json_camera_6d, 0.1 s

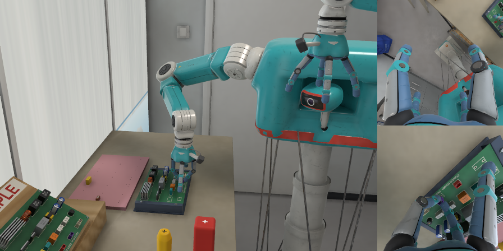R -18 183 1236, -2 93 36, -99 -5 9, 4, tips 0 -8 124, 91 0 113, 0 10 124, -88 0 115. L 305 -82 818, -2 93 36, -97 -10 22, 126, tips 0 73 123, 73 0 123, 0 -73 123, -73 0 123. Base. Camera 1512, 2 -93 -35
{"right": {"position": [-0.018, 0.183, 1.236], "rotation": [-0.107, 0.352, -0.930, -0.994, -0.053, 0.094], "gripper": 0.004, "thumb": [0.000, -0.008, 0.124], "index": [0.091, 0.000, 0.113], "middle": [0.000, 0.010, 0.124], "ring": [-0.088, 0.000, 0.115]}, "left": {"position": [0.305, -0.082, 0.818], "rotation": [-0.241, 0.342, -0.909, -0.970, -0.099, 0.220], "gripper": 0.126, "thumb": [0.000, 0.073, 0.123], "index": [0.073, 0.000, 0.123], "middle": [0.000, -0.073, 0.123], "ring": [-0.073, 0.000, 0.123]}, "base": [0.000, 0.000, 0.000]}

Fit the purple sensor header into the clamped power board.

{"right": {"position": [-0.019, 0.185, 1.236], "rotation": [-0.106, 0.352, -0.930, -0.994, -0.053, 0.094], "gripper": 0.000, "thumb": [0.000, -0.003, 0.122], "index": [0.091, 0.000, 0.113], "middle": [0.000, 0.003, 0.121], "ring": [-0.088, 0.000, 0.115]}, "left": {"position": [0.305, -0.082, 0.818], "rotation": [-0.241, 0.343, -0.908, -0.970, -0.099, 0.220], "gripper": 0.126, "thumb": [0.000, 0.073, 0.123], "index": [0.073, 0.000, 0.123], "middle": [0.000, -0.073, 0.123], "ring": [-0.073, 0.000, 0.123]}, "base": [0.000, 0.000, 0.000]}
